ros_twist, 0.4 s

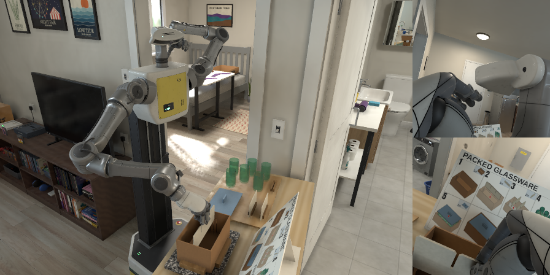R 644 -381 157, 9 24 -97, 97 19 13, 0, tips 17 43 134, 18 55 136, 7 48 68, -11 47 60. L 52 91 679, 36 -80 -48, -88 -11 -47, 104, tips 9 10 133, 25 -112 135, 6 -113 135, -11 -113 131. Camera 1196 -1059 904, -57 71 -41, 78 63 0

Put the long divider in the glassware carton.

right_twist: {linear: {x: 0.000, y: 0.002, z: -0.010}, angular: {x: 0.00, y: 0.00, z: 0.00}}
right_gripper: {position: 0.000}
right_thumb: {thumb_x: 0.000, thumb_y: 0.000, thumb_z: 0.000}
right_index: {index_x: 0.000, index_y: 0.000, index_z: 0.000}
right_middle: {middle_x: 0.000, middle_y: 0.000, middle_z: 0.000}
right_ring: {ring_x: 0.000, ring_y: 0.000, ring_z: 0.000}
left_twist: {linear: {x: 0.000, y: 0.000, z: 0.000}, angular: {x: 0.00, y: 0.00, z: 0.00}}
left_gripper: {position: 0.104}
left_thumb: {thumb_x: 0.000, thumb_y: 0.000, thumb_z: 0.000}
left_index: {index_x: 0.000, index_y: 0.000, index_z: 0.000}
left_middle: {middle_x: 0.000, middle_y: 0.000, middle_z: 0.000}
left_ring: {ring_x: 0.000, ring_y: 0.000, ring_z: 0.000}
